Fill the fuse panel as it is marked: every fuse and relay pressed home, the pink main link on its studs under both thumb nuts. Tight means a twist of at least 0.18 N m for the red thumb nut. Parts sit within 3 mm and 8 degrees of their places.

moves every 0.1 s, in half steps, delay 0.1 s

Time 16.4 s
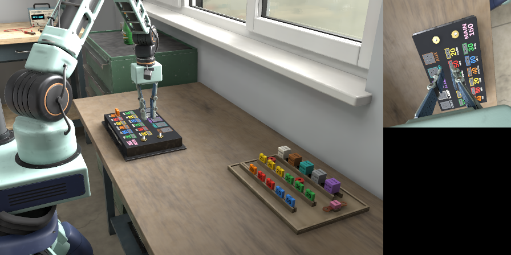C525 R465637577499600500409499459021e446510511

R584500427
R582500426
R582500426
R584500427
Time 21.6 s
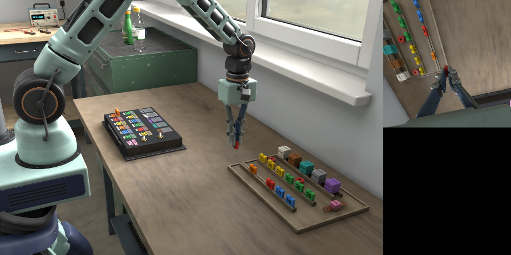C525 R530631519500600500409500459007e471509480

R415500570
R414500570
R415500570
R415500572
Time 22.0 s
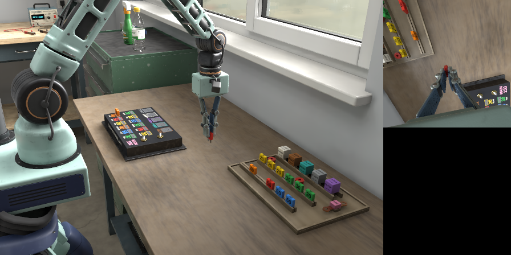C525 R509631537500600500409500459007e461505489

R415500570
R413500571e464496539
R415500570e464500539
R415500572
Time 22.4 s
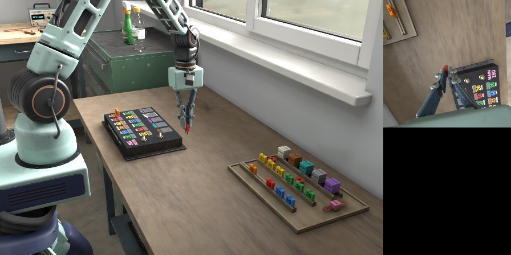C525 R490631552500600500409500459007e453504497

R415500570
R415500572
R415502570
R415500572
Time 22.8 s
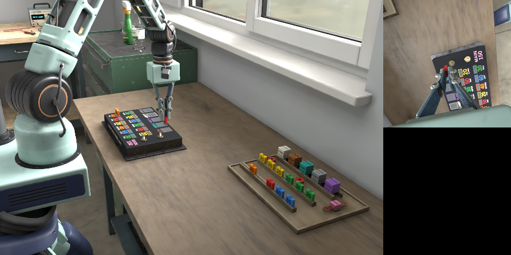C525 R472631567500600499409499459007e447506505

R415500572
R415500572
R415500570
R413500571
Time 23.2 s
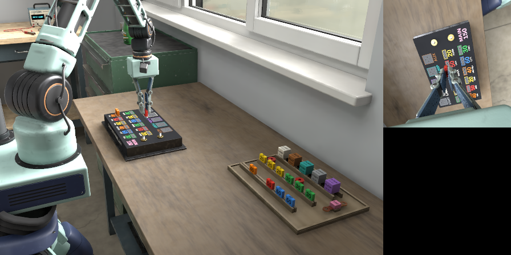C525 R453631583499600499409499459007e440510514

R415502572
R421504566
R428508561
R443518547
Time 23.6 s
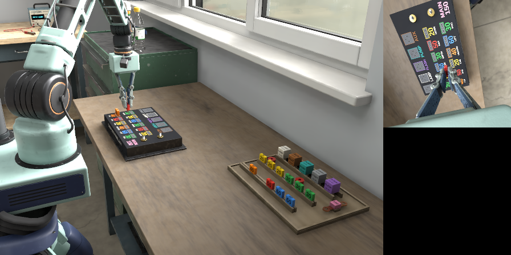C525 R437632596499600499409499459007e434515521

R461528531
R482530516
R496524505501500503500
R502514501
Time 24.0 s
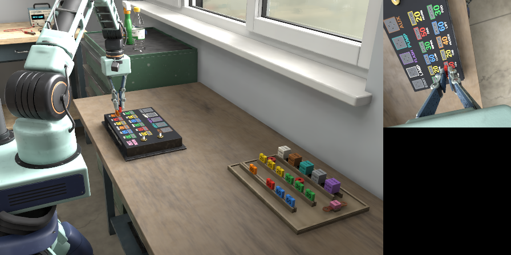C525 R430638602499600499409499459007e431521527

R502506501
R500502500
hold
hold
hold
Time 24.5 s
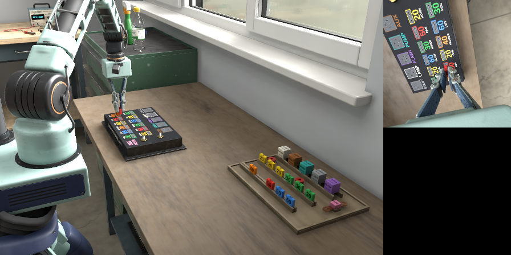C525 R430639602498600499409498459007e431522528

hold
R500506500501500498500
R500512500502500496500
R500514500
R500512500
R500512500
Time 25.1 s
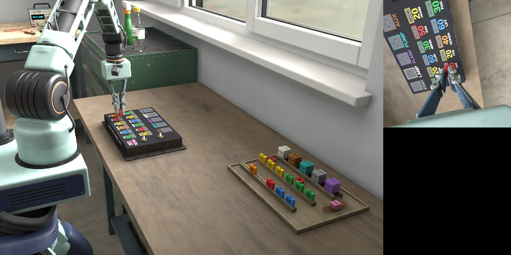C525 R430641602500600500409500459007e431522529

R500512500
hold
hold
hold
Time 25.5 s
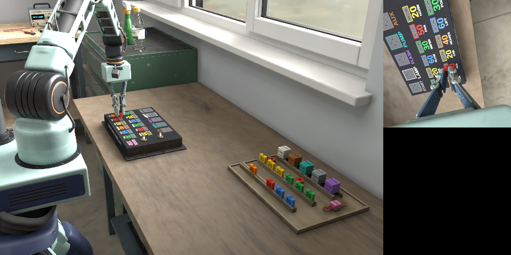C525 R430643602500600500409500459007e431523529

R500516500
R500528500
R500528500
R500526500
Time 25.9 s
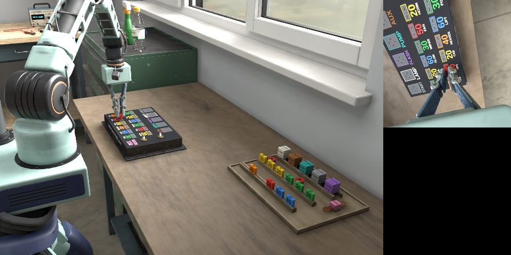C525 R430645602500600500409500459007e431524530

R500522500
R500518500
R500508500
R500500500
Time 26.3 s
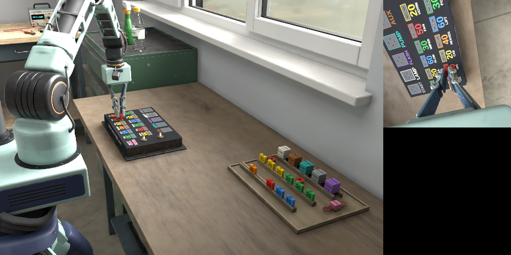C525 R430645602500600500409500459007e431524530

R500498500
hold
hold
R500498500500500500513
hold
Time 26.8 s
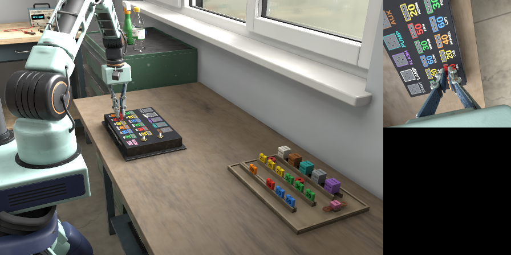C525 R430645602500600500409499459007e431524530

R500496500
R500492500
R500478500
R503466497
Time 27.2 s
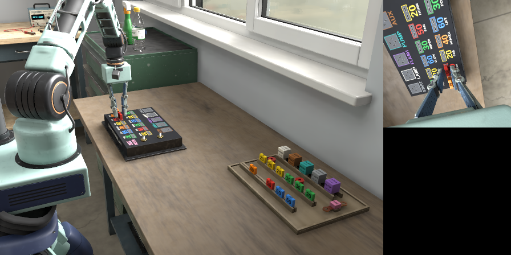C525 R430642602500600500409500459021e431523529

R527470483
R552482470
R575492458
R585496449
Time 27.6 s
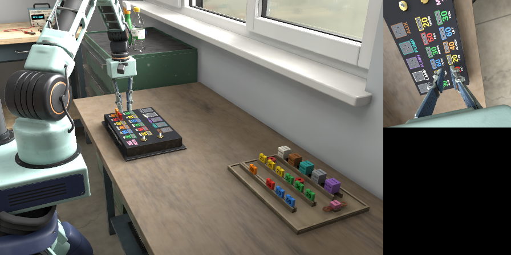C525 R438637597500600500409500458021e433519525

R591498445
R593500446e535482469
R590502447
R590500447
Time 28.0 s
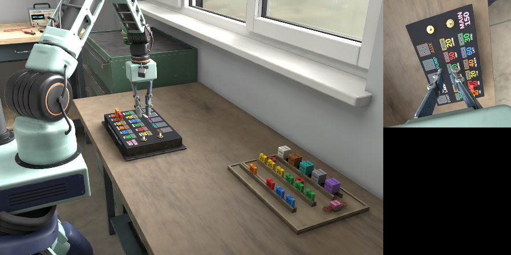C525 R458637586499600500409500459021e442514518

R592500448
R590500447
R592500448
R593500446
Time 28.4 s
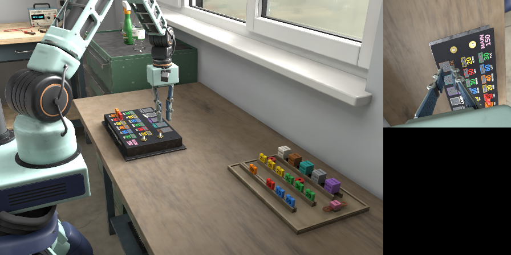C525 R480637573500600501409500459021e453512510

R590500447
R590500447498500499500
R589500449
R590500447
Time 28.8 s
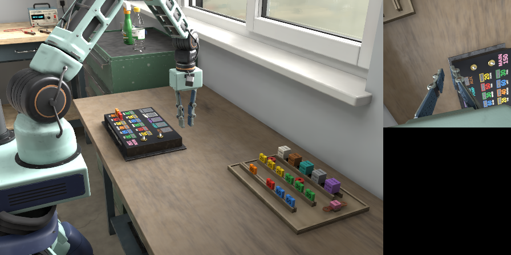C525 R497637563500600500409500458021e459513505

R591500445
R592500448
R589500449
R589500449
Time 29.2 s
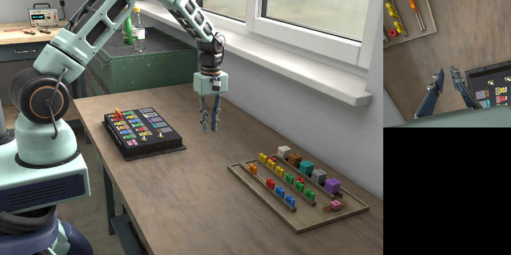C525 R520637550500600500409500458021e471517497

R590500447
R590502447
R590502447
R589502449
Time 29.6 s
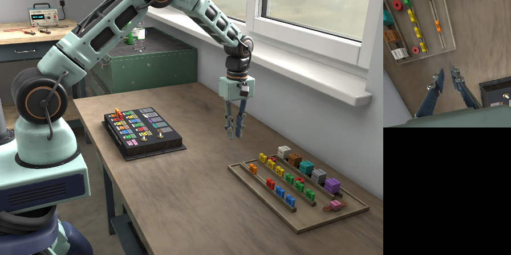C525 R540637539500600500409500458021e480523492

R584506451
R575512456
R554520471
R533526484
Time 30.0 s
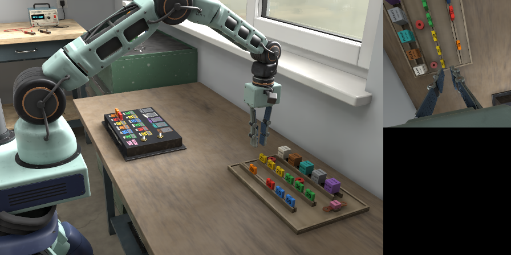C525 R554639530500600500409500458021e486529488

R514524493
R503516497
hold
hold
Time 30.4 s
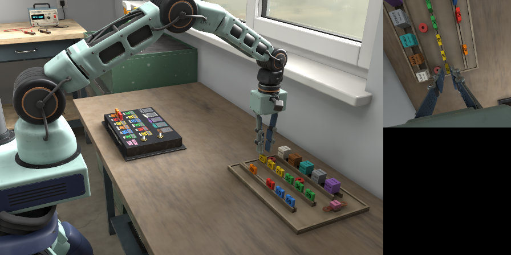C525 R557643528500600500409500459021e489534488

hold
R500510500
R501522498
R499530497
R498526499
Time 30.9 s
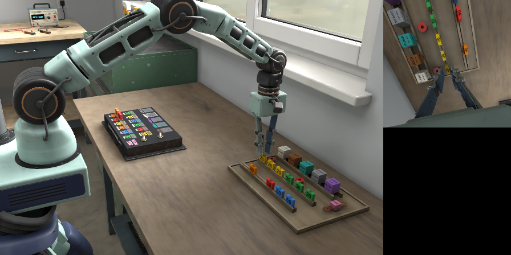C525 R557646528500600500409500459021e490536488

R500518500
R500510500
R500504500
hold
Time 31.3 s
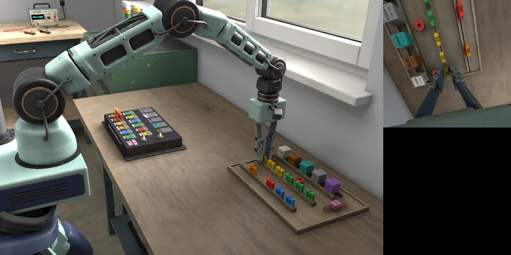C525 R557650528500600500409500459021e491537488

R500500500500500500479
hold
hold
hold
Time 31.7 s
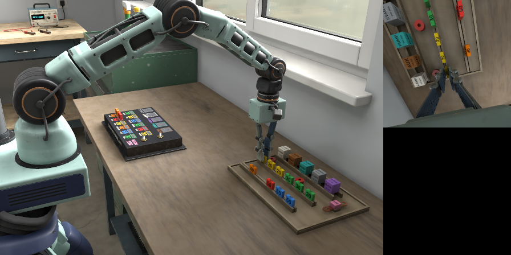C525 R557650528500600500409500459008e491537488

hold
hold
hold
hold
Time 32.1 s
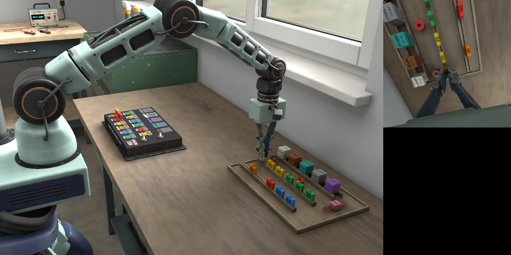C525 R557650528500600500409500459007e491537488

R499490502
R499480502
R499462502
R495446502
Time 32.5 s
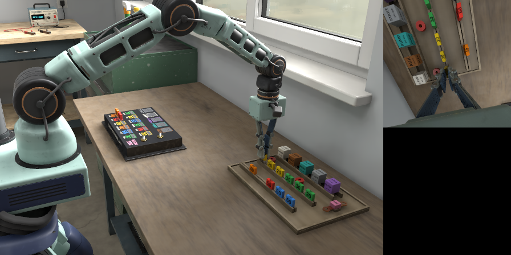C525 R557647528500600500409500459007e490536488

R473434512
R447434527499502502500
R424452539
R413476545
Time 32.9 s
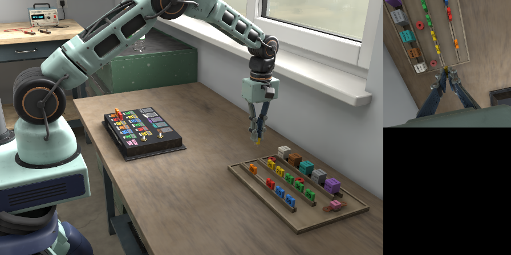C525 R547633534500600500409500459007e482523489

R407492549
R405496549
R405500549e451468527
R405500549e451472527
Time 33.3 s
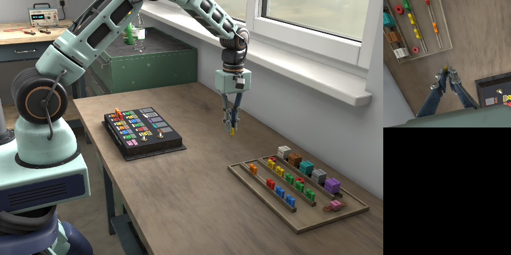C525 R526632544500600500409500459007e471515493

R407500549
R405500549
R408500548
R405500549
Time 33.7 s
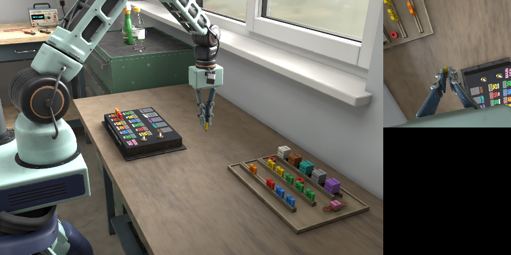C525 R506632555500600500409500459007e462510498

R407500549
R407500549
R407500549
R405500549
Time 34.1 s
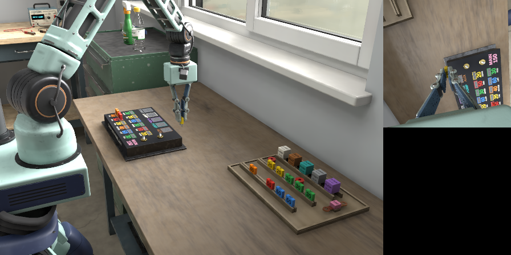C525 R485632565500600499409500459007e453508504

R405500549
R407500549
R407500549502498501500
R404500550
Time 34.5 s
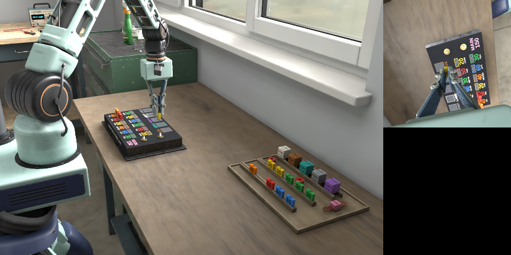C525 R465632576500600500409499459007e445508509

R407500549
R410502548
R413506545
R418510543
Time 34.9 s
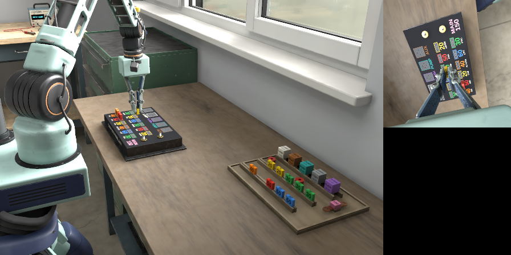C525 R447632585500600500409499458007e439510514

R438520532
R461528520
R483528510
R495522502500500500500
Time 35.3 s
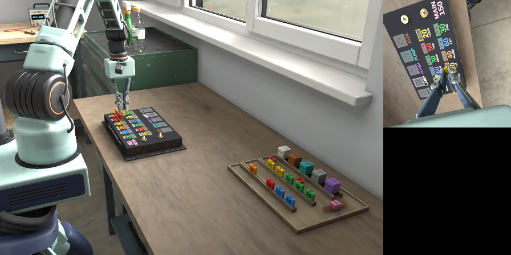C525 R435637592499600500409499459007e433515521

R500514500
R500508500
hold
hold
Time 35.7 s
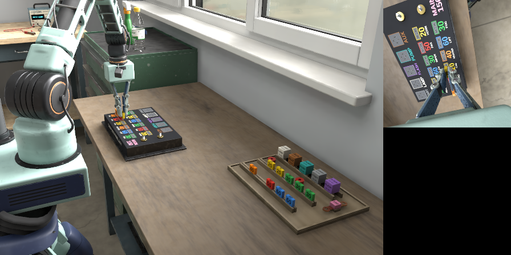C525 R435639592499600499409499459007e434516522

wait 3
R502504501501500498500
R503508499502500496500
R501512498
R498510499
